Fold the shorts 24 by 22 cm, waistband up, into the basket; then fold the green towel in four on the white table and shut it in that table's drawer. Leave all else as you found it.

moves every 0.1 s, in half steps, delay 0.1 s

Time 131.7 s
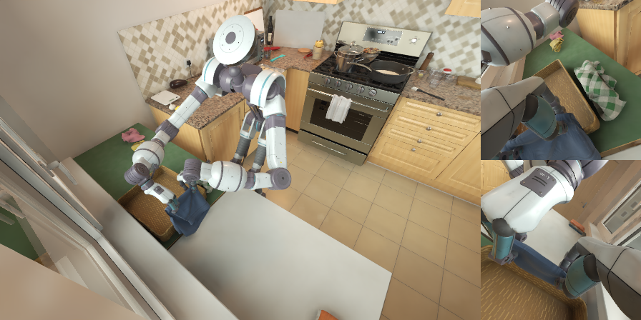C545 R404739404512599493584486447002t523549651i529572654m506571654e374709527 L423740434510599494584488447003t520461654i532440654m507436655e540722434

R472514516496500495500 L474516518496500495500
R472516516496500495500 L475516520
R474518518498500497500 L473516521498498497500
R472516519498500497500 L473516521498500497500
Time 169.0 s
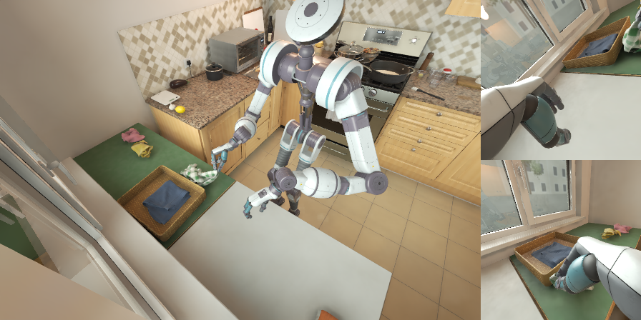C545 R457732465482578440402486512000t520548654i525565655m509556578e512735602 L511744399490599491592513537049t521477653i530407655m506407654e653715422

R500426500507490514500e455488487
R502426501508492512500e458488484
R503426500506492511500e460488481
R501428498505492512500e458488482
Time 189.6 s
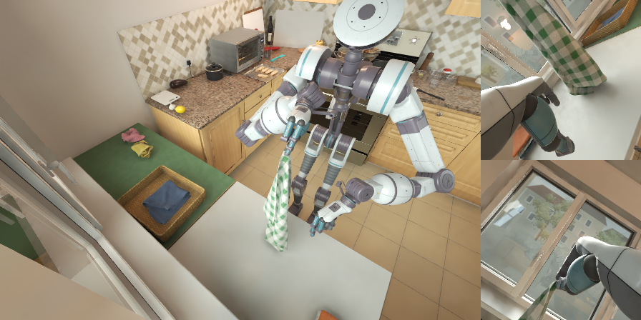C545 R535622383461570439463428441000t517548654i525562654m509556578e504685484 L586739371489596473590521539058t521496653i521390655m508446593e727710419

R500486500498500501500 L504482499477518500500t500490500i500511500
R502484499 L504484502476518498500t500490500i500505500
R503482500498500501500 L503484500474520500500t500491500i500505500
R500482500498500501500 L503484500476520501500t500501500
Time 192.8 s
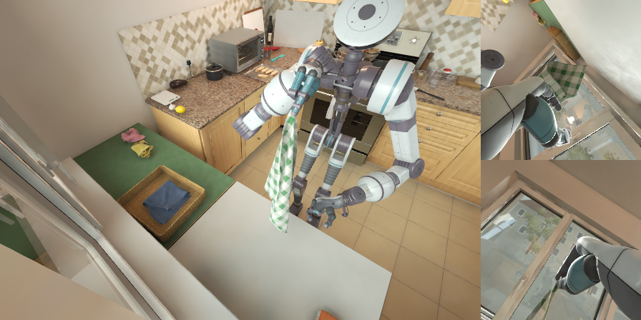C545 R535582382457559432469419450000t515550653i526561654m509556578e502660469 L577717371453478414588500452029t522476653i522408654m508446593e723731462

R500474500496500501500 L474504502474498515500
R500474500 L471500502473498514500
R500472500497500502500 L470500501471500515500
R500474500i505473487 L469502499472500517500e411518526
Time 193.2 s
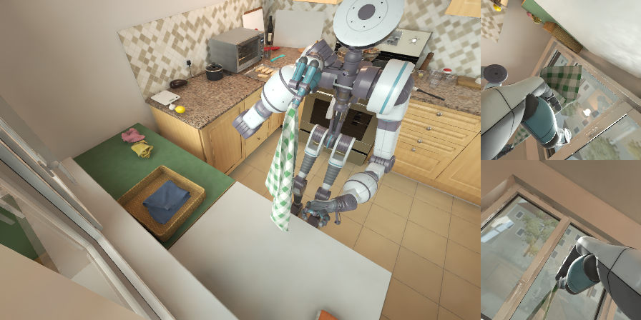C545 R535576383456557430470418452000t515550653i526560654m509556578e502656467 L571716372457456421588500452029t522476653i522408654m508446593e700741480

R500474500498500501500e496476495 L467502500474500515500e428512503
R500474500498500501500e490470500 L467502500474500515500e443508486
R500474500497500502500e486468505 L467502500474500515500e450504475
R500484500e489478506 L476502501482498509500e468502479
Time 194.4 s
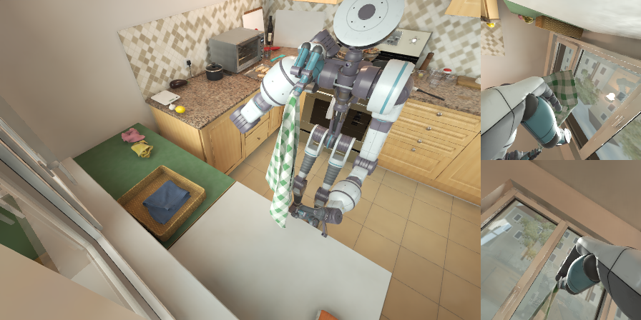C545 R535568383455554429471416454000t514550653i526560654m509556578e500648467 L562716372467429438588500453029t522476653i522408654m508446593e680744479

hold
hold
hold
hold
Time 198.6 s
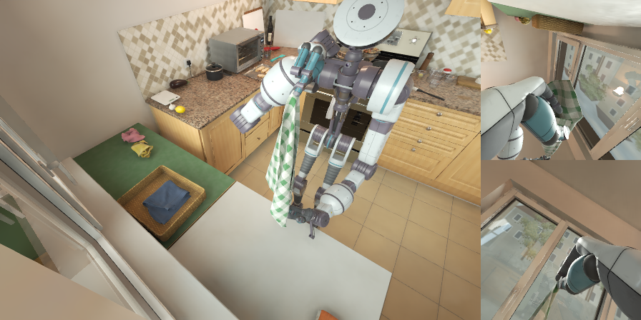C545 R535568383455554429471416454000t514550653i526560654m509556578e500648467 L549717376471421445588501453016t522467653i523417654m509446592e675744470

L492484493t500502501i500497501m500500501e502496473
L492482493496502501500e505496474
L494474492494502502500e503496472
L495478494497500502500t500501500e503496475
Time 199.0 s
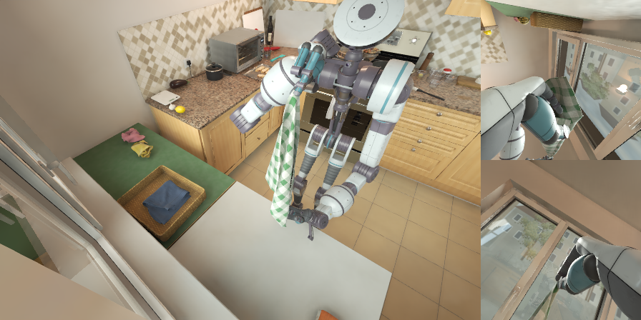C545 R535568383455554429472416454000t514550653i526560654m509556578e500648467 L547713375472419449588500452017t522468653i523415655m509446592e675743465

L495482494e507496477
L495480494e507496477
L498482494
L498482494
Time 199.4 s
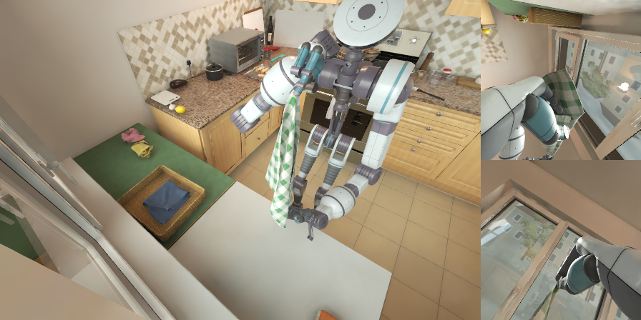C545 R535568383455554429471416454000t514550653i526560654m509556578e500648467 L546709374473418449588500453018t521469653i523415655m509446593e676742460

L497482492
L498484494
L499490498
hold
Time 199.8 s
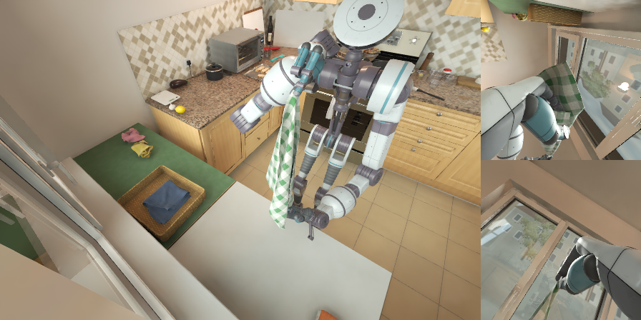C545 R535568383455554429471416454000t514550653i526560654m509556578e500648467 L546706372473418449588500453018t521469653i523415655m509446593e676742458

L500500500
hold
hold
hold
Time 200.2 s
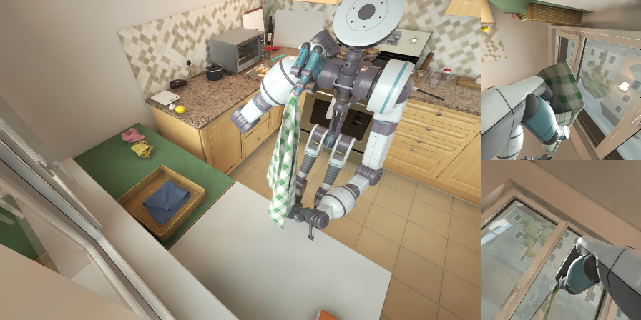C545 R535568383455554429471416454000t514550653i526560654m509556578e500648467 L546705372473418449588500453018t521469653i523415655m509446593e676742458

hold
hold
hold
hold
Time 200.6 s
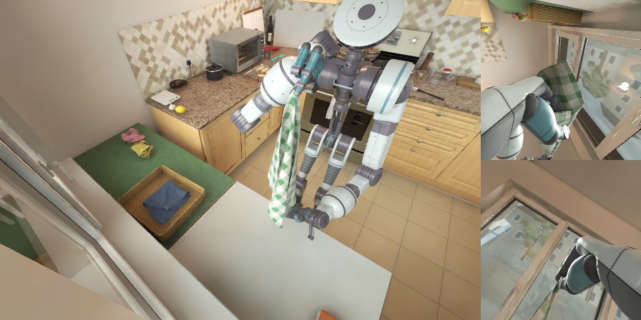C545 R535568383455554429471416454000t514550653i526560654m509556578e500648467 L546705372473418449588500453018t521469653i523415655m509446593e676742458

hold
hold
hold
hold
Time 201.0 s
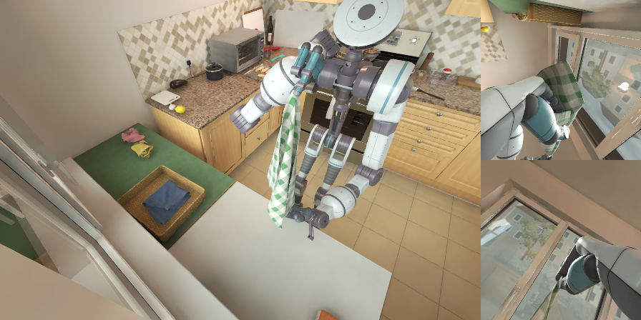C545 R535568383455554429471416454000t514550653i526560654m509556578e500648467 L546705372473418449588500453018t521469653i523415655m509446593e676742458

hold
hold
hold
hold
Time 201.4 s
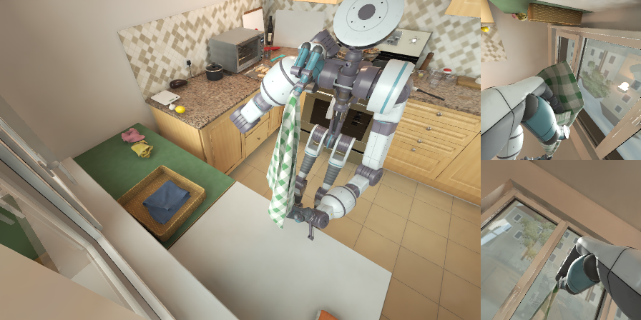C545 R535568383455554429471416454000t514550653i526560654m509556578e500648467 L546705372473418449588500453018t521469653i523415655m509446593e676742458

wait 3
L495500494t500499500i500502500
L492502486t500495500i500506500
L491502485i500506500
L494500489t500495500i501507500
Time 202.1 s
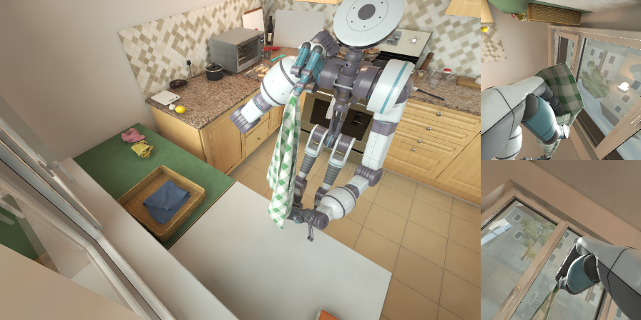C545 R535568383455554429471416454000t514550653i526560654m509556578e500648467 L545705371473418449588500453014t522467653i523418655m509446593e675742457

L496500495t500496500i501506500
Lt500496500i501506500
Lt500496500i501506500
Lt500496500i501506500
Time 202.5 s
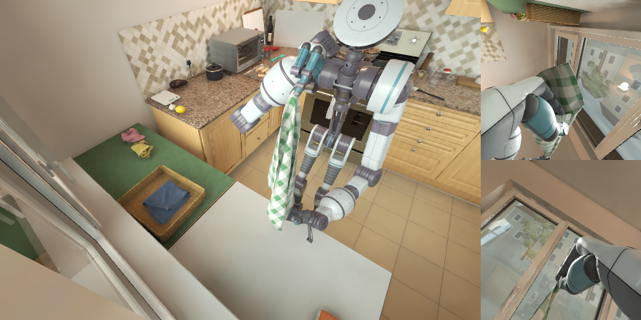C545 R535568383455554429471416454000t514550653i526560654m509556578e500648467 L544705370473418449588500453005t522461653i524426655m509446593e673742455

Lt500496500i501506500
Lt499496500i500506500
Lt499495500i500506499
Lt500495500i501507499
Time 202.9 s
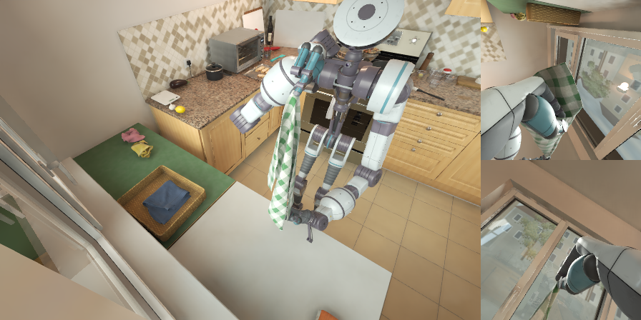C545 R535568383455554429471416454000t514550653i526560654m509556578e500648467 L544705370473418449588500453000t522457653i525432656m509446593e674742456

Lt500495500
Lt500494500
Lt500497499i500502499
Lt501492497i501508497m500500499
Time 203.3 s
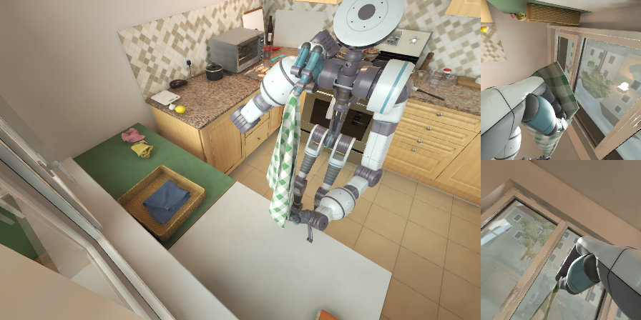C545 R535568383455554429471416454000t514550653i526560654m509556578e500648467 L544705370473418449588500453000t521455654i526436655m509446593e674742456

Lt502486495i502514495m500500496
Lt502481494i503516494
Lm500500496
Lm500500496
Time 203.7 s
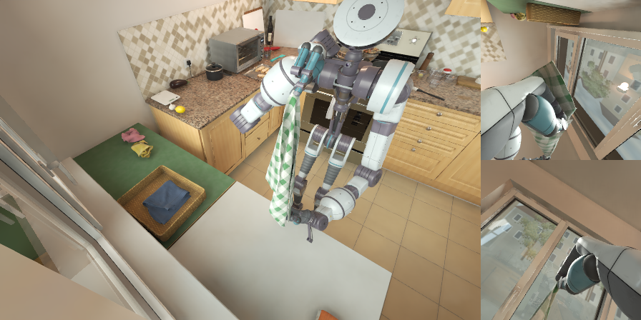C545 R535568383455554429471416454000t514550653i526560654m509556578e500648467 L544705370473418449588500453000t521455654i527439654m509446589e674742456

Lm500500496
Lm500500496
Lm500500496
Lm500500496
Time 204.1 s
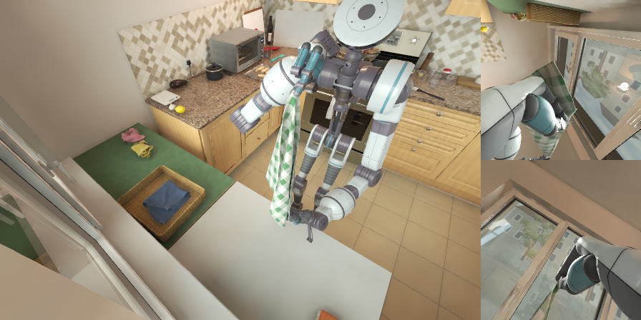C545 R535568383455554429471416454000t514550653i526560654m509556578e500648467 L544705370473418449588500452000t518453653i528441654m509446585e674742456

Lm500500496
Lm500499497
hold
Lm500499499
hold
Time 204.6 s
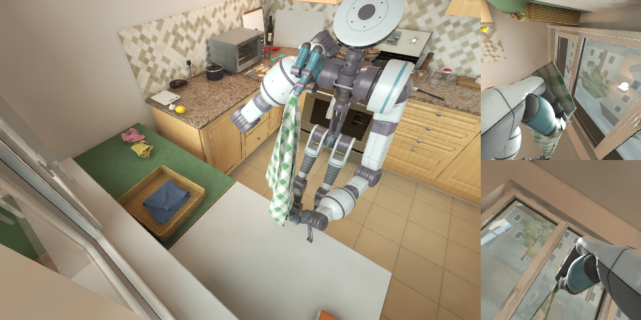C545 R535568383455554429471416454000t514550653i526560654m509556578e500648467 L544705370473418449588500453000t518453653i528441653m509444579e674742456

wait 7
R482514506504502495500 L510488487495502491500
R466528511507502492500 L520474477492506483500
R460536514508502491500 L525468470491506479500
R460536514508502491500 L523470472491506479500
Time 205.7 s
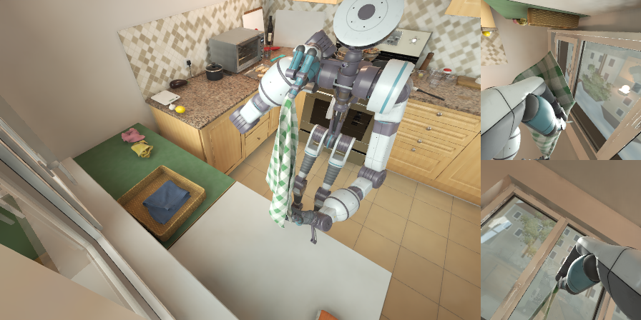C545 R532571384456557431469418452000t514550653i526560654m509556578e499650469 L546703367467419452587494451000t518453653i528442653m509444579e679740450

R458536515507502489500 L522470470490508477500
R458536515507502489500e485526532 L522470470490508477500
R460540514508502491500e483524534 L523472472491506479500
R461540512508502491500 L522470473491506479500
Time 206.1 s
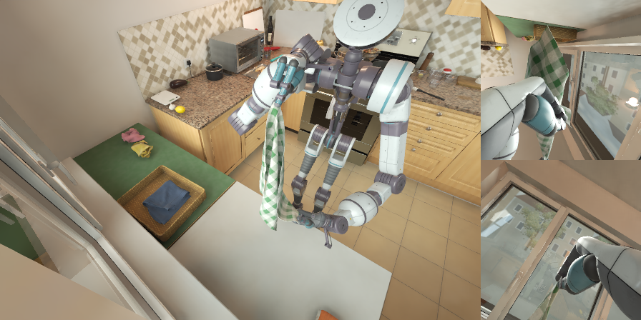C545 R523579387460564434462423448000t514550653i526560654m509556578e496656475 L550697361452422459582477448000t517453653i528442653m509444579e694732434

R460542511508502491500 L522476473491508479500
R463538511508500491500 L522472470490506480500
R463542511507500489500 L519474472487504480500
R460544511506498488500 L518474474484504477500
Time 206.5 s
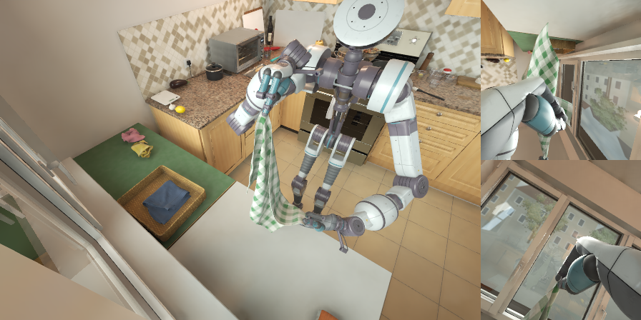C545 R515588389464570438458429444000t514550653i526560654m509556578e494662481 L554691356439428467575461447000t517453653i528443653m509444579e706720419

R460544511507496487500 L519472472483504478500
R461544512507496487500 L521472471481502479500
R463546511509498488500 L519474472483502478500
R462546510509498488500 L519474472483502478500
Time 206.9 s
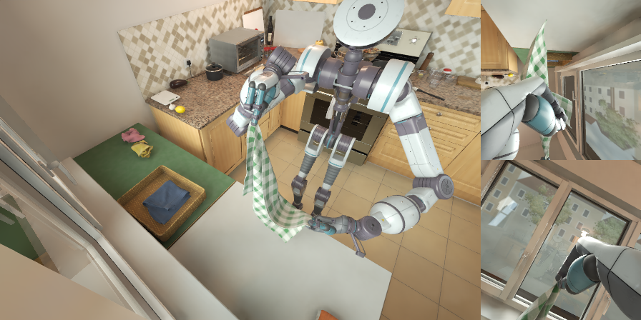C545 R508597391471575441453435440000t514550653i526560654m509556578e493670488 L558687351429434475568446450000t517453653i528443653m509444579e716705405

R463546508506496488500 L518474471481502479500
R463550508507496487500 L518476474481502479500
R462550510507496487500e495528536 L516474475483502478500
R463548511506496488500e495524536 L516474475483500478500
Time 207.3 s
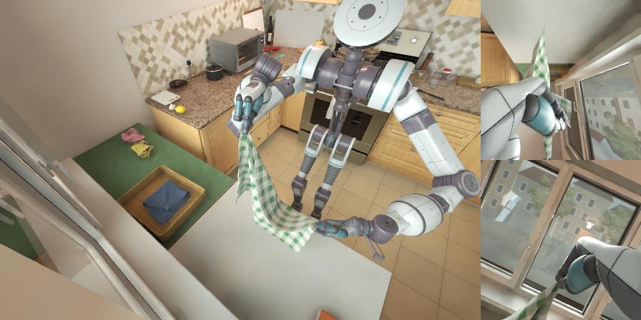C545 R499609394481581445449444435000t514551653i526560654m509556578e492677494 L562681345418445485556428459000t516453653i528444653m509444579e723688395

R465552510507496487500 L516478475483500478500
R465552510507498487500 L514482476483502478500
R466550509506498488500 L512480476483502478500
R468550507506496488500 L512484476483502478500
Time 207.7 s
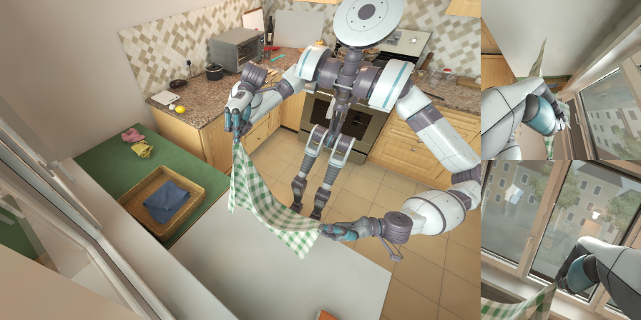C545 R492620396490586449446453431000t514551653i526560654m509556578e492682502 L565677340410457492543415469000t516453653i528444653m509444579e727672387

R466552509507496487500 L511484479482504481500e504444479
R465552510506498485500 L511486479482506484500
R467552510505498484500 L508488478481508485500
R467554510505498484500 L507488479481508485500
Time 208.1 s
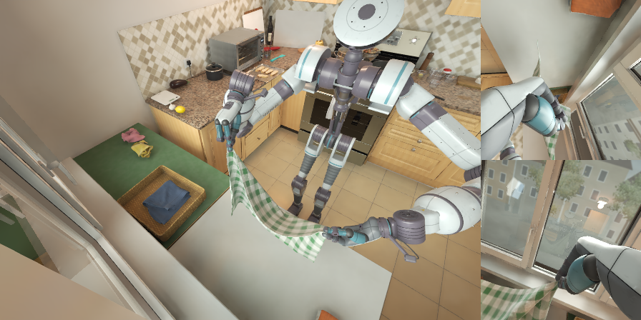C545 R486630398499588453444460427000t514551653i526560654m509556578e493688508 L567675336405468498531408478000t516453653i528444653m509444579e728661383

R469554509503498485500 L506486478482508484500
R468556507503498485500 L507488479482506484500
R469556509506498485500 L507488479482506486500
R467554510506498485500 L508488481482508486500
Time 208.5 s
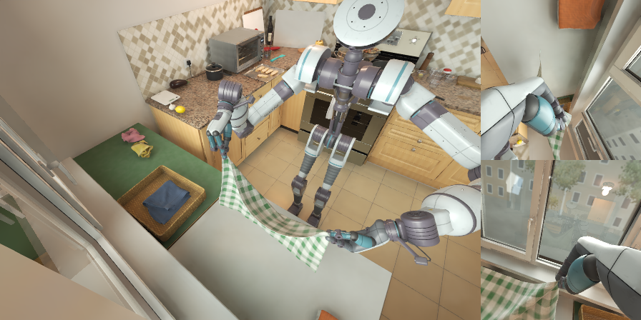C545 R479643400512589456441471425000t514551653i526560654m509556578e495694514 L569673331402481509518402492000t515452653i528444652m509444579e726656380

R469556509505498484500 L506490482482508484500
R469558509505498484500 L504490482482506484500
R469558509503498485500 L501490482482506486500
R472558509503498485500 L501492484482508486500
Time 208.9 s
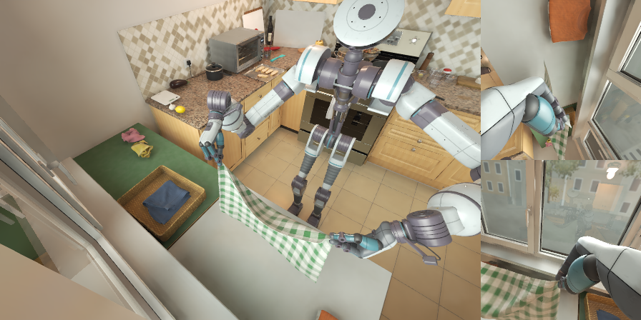C545 R472655402523589460439481423000t514551653i526560654m509556578e496698518 L570671327401494516507400504000t515452653i528444652m509444579e724652378

R472560509506498485500 L502494486482508484500
R473556508505498486500 L502494486483506485500
R484534505 L500496490488504491500
R494512502500500497500
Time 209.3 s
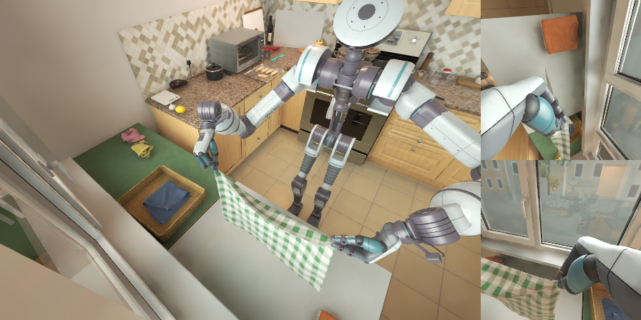C545 R467667404534587463439490421000t514551653i526560654m509556578e498701522 L570670324403507521497402517000t515452653i528444652m509444579e721649376

hold
L503500500
hold
hold
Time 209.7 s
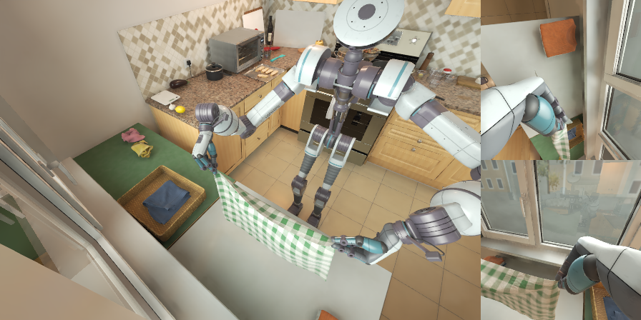C545 R466669404535586463439491421000t514551653i526560654m509556578e498702522 L571670324403509522496402519000t515452653i528444652m509444579e720649376

hold
hold
hold
hold
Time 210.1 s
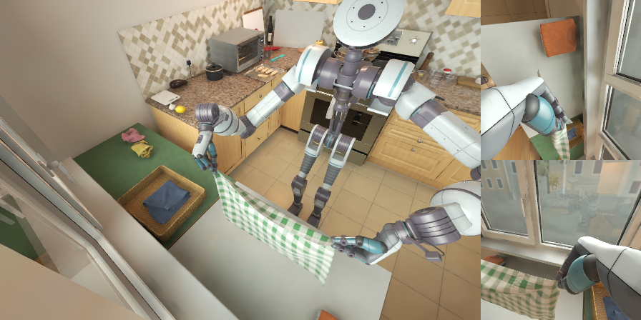C545 R466669404535586463439491421000t514551653i526560654m509556578e498702522 L570670324403509522496402519000t515452653i528444652m509444579e720649376

hold
hold
hold
hold
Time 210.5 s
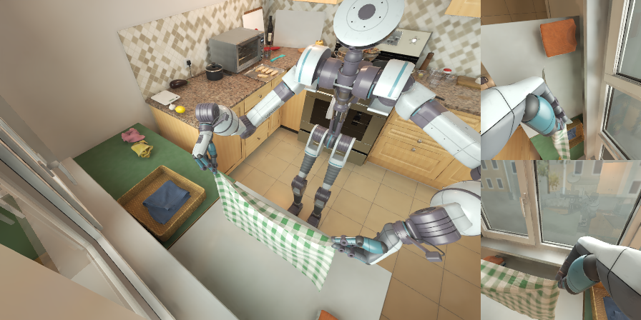C545 R466669404535586463439491421000t514551653i526560654m509556578e498702522 L571670324403509522496402519000t515452653i528444652m509444579e720649376

hold
hold
hold
hold
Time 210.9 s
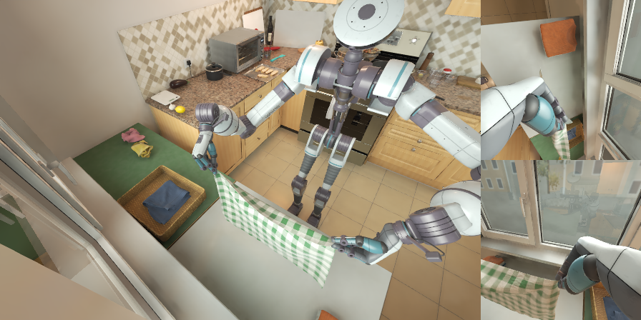C545 R466669404535586463439491421000t514551653i526560654m509556578e498702522 L570670324403509522496402519000t515452653i528444652m509444579e720649376

hold
hold
hold
hold
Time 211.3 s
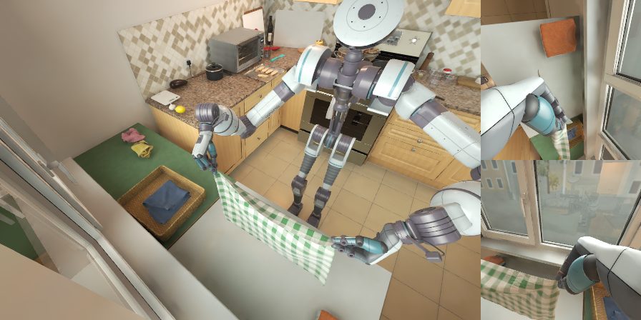C545 R466669404535586463439491421000t514551653i526560654m509556578e498702522 L570670324403509522496402519000t515452653i528444652m509444579e720649376

hold
hold
hold
hold
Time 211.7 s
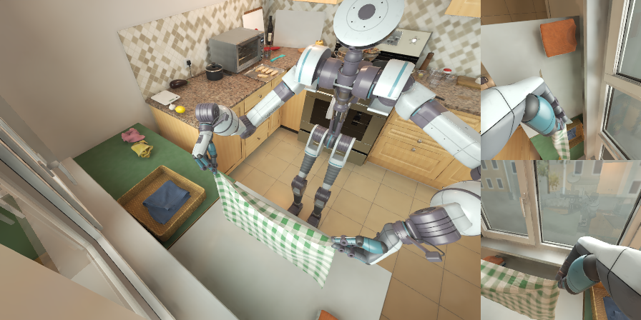C545 R466669404535586463439491421000t514551653i526560654m509556578e498702522 L570670324403509522496402519000t515452653i528444652m509444579e720649376

hold
hold
hold
hold
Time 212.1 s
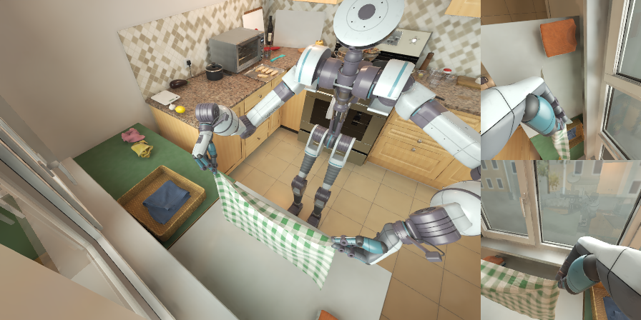C545 R466669404535586463439491421000t514551653i526560654m509556578e498702522 L570670324403509522496402519000t515452653i528444652m509444579e720649376

hold
R496508501502500496500 L500508497498500497500
R492516499 L498516494496500495500
R490520497502500496500 L497520492494500495500
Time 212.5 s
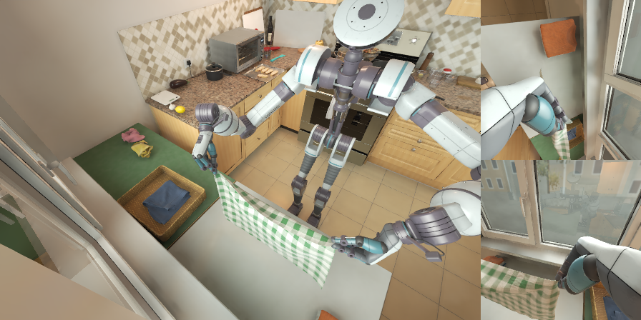C545 R466669404536586464439492421000t514551653i526560654m509556578e498702522 L571671324403509522495402520000t515452653i528444652m509444579e720649375

R490520497504500495500 L497520492494500495500
R489518499502500493500 L498520494494500495500
R489518499 L498520494494500495500
R489520499502500496500 L499520493494500495500
